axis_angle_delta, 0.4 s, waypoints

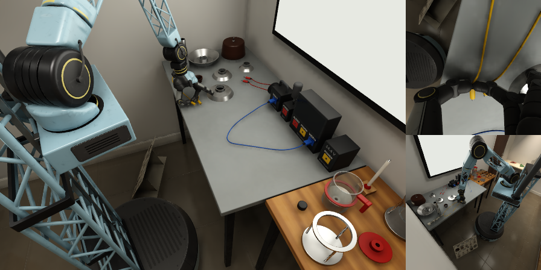R 546 271 812, 12 -12 -99, 99 8 11, 0, tips 0 -15 157, 30 114 165, 0 8 159, -30 116 165. Base. Camera 119 -599 1562, 33 61 -72, 84 -54 -6

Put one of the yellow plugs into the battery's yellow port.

position: 0.0 0.0 3.3; rotation: 0.07 1.00 -0.06 0.5; thumb: 0.0 0.4 -0.1; index: 0.0 -1.3 0.8; middle: 0.0 -0.6 -0.3; ring: 0.0 -1.0 0.7
base: 0.0 0.0 0.0
